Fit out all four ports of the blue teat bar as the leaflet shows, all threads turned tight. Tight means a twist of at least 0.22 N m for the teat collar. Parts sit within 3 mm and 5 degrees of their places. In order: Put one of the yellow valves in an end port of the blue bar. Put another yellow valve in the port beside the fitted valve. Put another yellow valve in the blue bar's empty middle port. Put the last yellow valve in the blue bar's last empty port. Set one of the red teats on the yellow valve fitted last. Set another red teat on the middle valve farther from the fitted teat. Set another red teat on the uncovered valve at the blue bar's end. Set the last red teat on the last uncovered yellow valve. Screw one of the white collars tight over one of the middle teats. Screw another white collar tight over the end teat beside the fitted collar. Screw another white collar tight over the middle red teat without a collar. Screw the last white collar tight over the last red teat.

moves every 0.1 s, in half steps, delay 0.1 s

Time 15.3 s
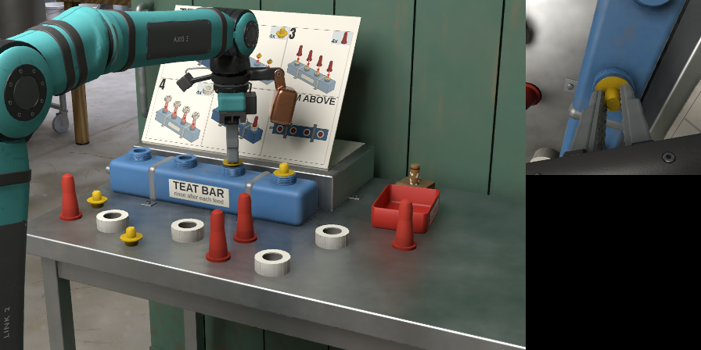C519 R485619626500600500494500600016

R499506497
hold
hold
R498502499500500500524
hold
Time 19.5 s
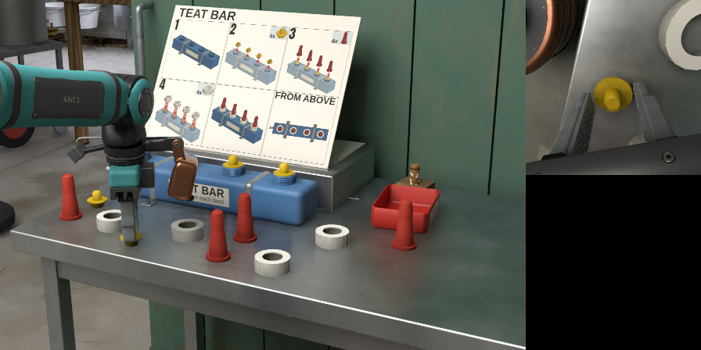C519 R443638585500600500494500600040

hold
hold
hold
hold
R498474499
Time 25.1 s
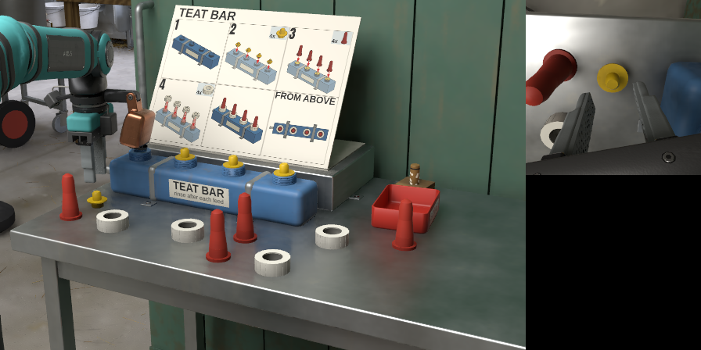C519 R420628630500600500521500598040

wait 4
R501496496
hold
hold
hold
R501514498
R499528497
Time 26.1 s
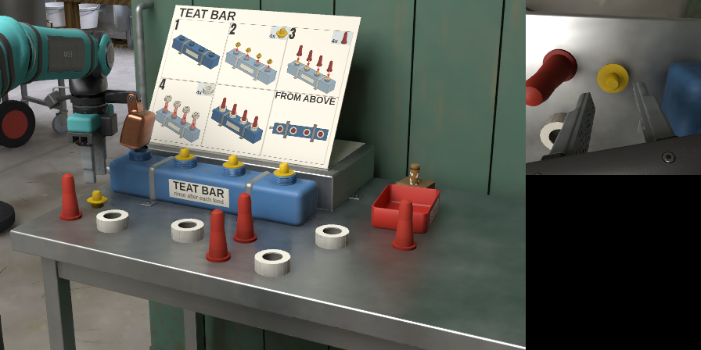C519 R420628630500600500521500598040

R499540497
R499538497
R501532498
R501524498
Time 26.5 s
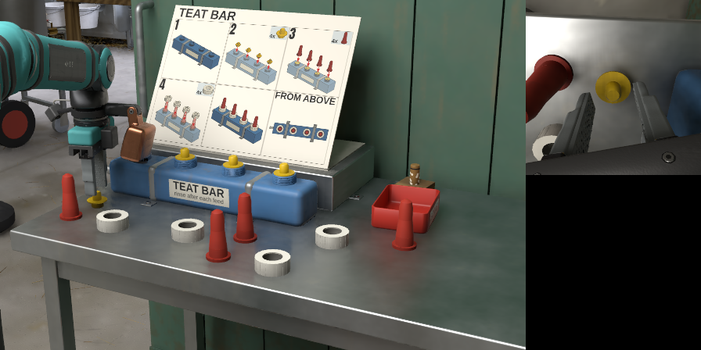C519 R420635630500600500521500598040

R501514496
R501506496
hold
hold
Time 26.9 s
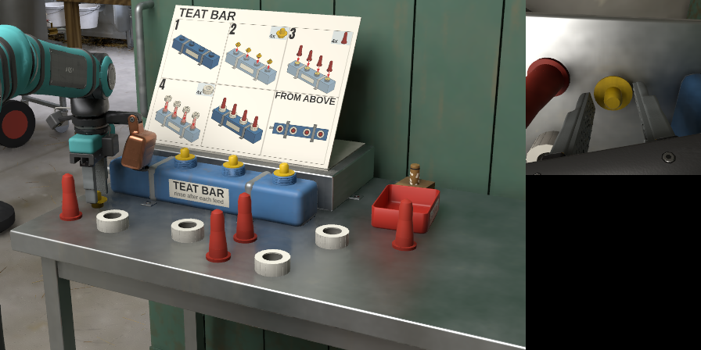C519 R420638630500600500521500598040

hold
R501498498500500500471
hold
hold
hold
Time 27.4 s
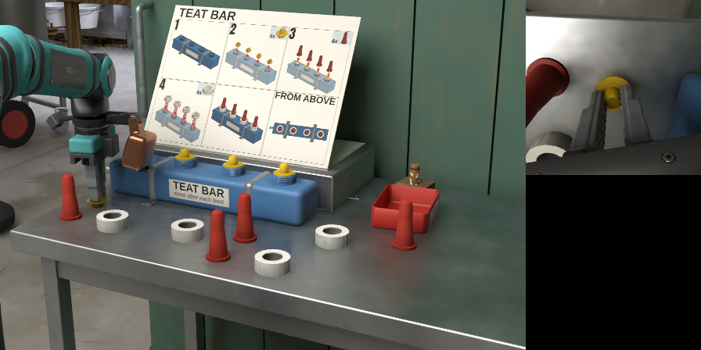C519 R420638630500600500521500598016

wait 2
R499474497
R500450500
R510416508
R520398519
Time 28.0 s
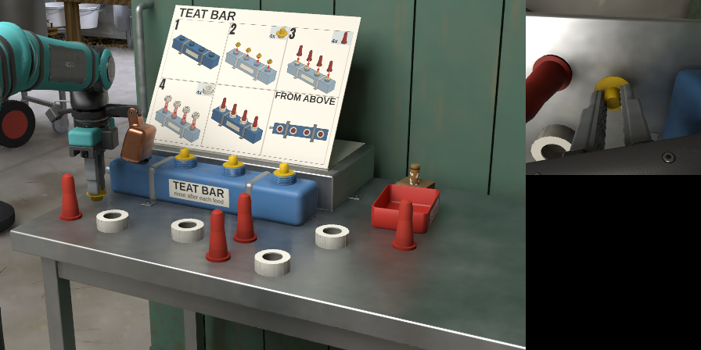C519 R420633630500600500521500598016

R538396539
R554406554
R567424570
R573442576
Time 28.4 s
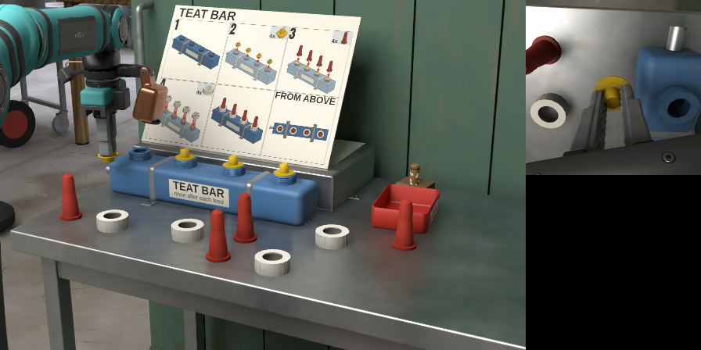C519 R427616638500600500521500598016

R566468567
R551490550
R530500527
R513502511
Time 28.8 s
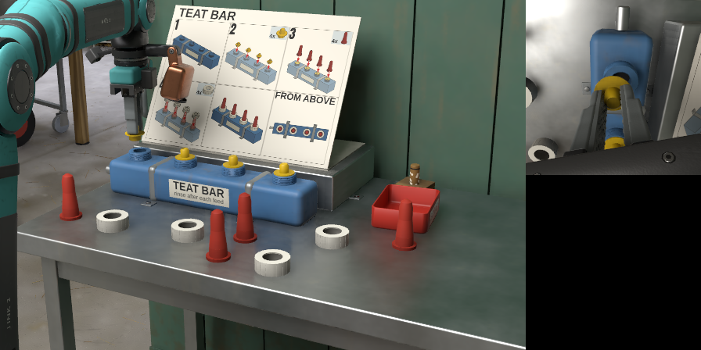C519 R438611649500600499521501598016

R504498501
hold
hold
R501510496
R501522496
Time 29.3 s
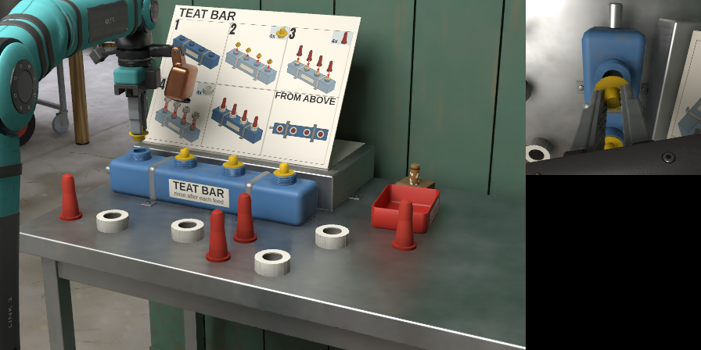C519 R439611650500600500521500598016

R501528496
R501524496
R501520496
R501516498
